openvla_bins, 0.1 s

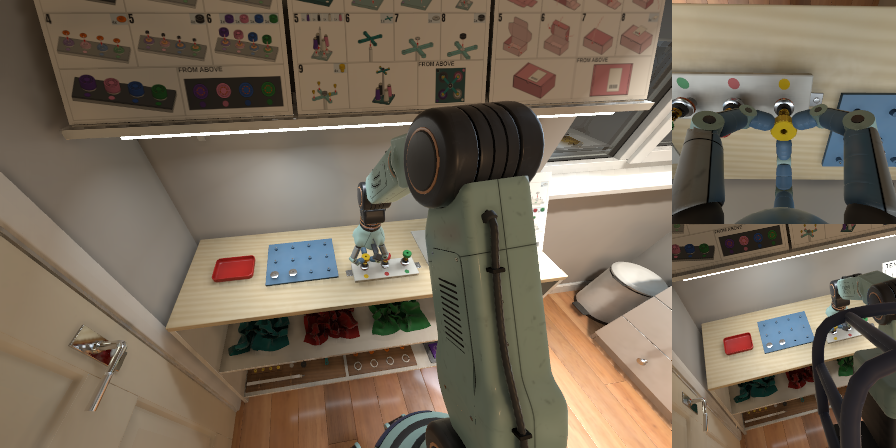R 96 113 770, 0 74 67, -93 -25 27, 23, tips 0 -20 132, 17 8 132, -17 10 132. Base. Head -25 42. Camera 666, 0 -74 -67

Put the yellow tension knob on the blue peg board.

128 124 125 128 128 128 14 128 128 128 128 128 128 128 128 128 128 128 128 128 128
